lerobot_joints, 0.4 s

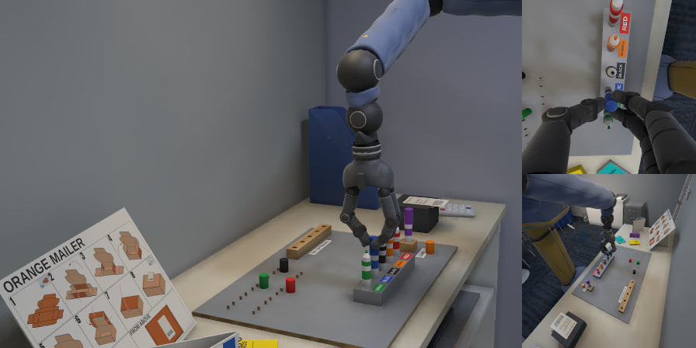R joints 96 46 -117 118 -69 -3 -2, 611 -251 131, -7 1 -100, -95 30 7, 6, tips 0 -16 175, 15 13 178, -15 12 177. Torso joints 884. Base. Camera 586 1161 603, 18 -96 -23, -98 -18 -3
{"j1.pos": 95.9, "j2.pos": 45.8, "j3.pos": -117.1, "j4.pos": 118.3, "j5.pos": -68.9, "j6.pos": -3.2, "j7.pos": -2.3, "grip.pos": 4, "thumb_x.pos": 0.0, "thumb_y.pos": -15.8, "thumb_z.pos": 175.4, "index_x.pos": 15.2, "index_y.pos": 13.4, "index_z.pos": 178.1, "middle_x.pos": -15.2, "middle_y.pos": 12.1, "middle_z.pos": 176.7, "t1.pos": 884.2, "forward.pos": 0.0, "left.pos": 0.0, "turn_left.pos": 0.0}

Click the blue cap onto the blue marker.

{"j1.pos": 96.3, "j2.pos": 45.9, "j3.pos": -116.8, "j4.pos": 118.7, "j5.pos": -69.4, "j6.pos": -2.9, "j7.pos": -2.1, "grip.pos": 0, "thumb_x.pos": 0.0, "thumb_y.pos": 0.2, "thumb_z.pos": 168.4, "index_x.pos": 15.2, "index_y.pos": -1.6, "index_z.pos": 172.1, "middle_x.pos": -15.2, "middle_y.pos": 2.1, "middle_z.pos": 172.7, "t1.pos": 884.8, "forward.pos": 0.0, "left.pos": 0.0, "turn_left.pos": 0.0}
